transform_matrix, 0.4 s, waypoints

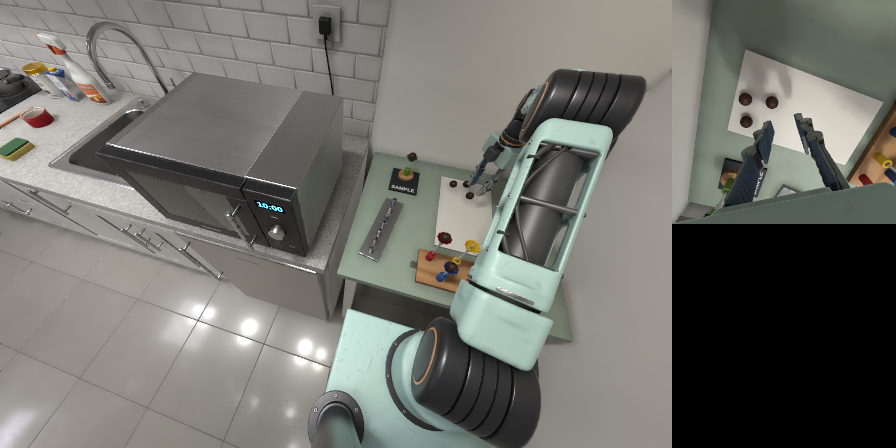R 647 -153 107, -1 0 -100, -83 -56 1, 38. Camera -14 155 723, 51 15 -85, 29 -96 0
matrix: 0.558 -0.830 -0.012 0.647 -0.830 -0.558 -0.003 -0.153 -0.004 0.011 -1.000 0.107; gripper: 0.038

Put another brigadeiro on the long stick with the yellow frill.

matrix: 0.558 -0.830 -0.001 0.678 -0.830 -0.558 -0.007 -0.167 0.005 0.004 -1.000 0.071
